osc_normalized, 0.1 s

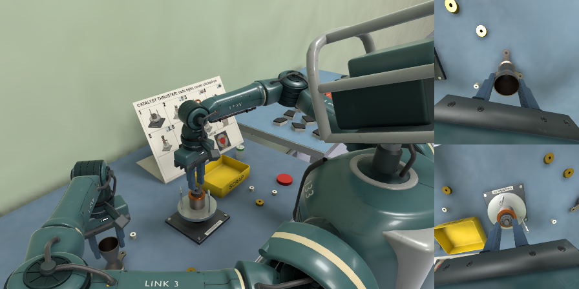R 462 -4 143, 0 0 -100, 0 100 0, 24. L 496 265 93, 0 0 -100, 25 97 0, 47. Base. Camera -29 497 672, 55 -67 -50, -77 -64 0

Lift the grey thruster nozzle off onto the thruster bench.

[0.009, -0.001, -0.025, 0.000, 0.000, 0.000, 0.56, 0.000, 0.000, -0.031, 0.000, 0.000, 0.000, 0.31, 0.000, 0.000, 0.000]
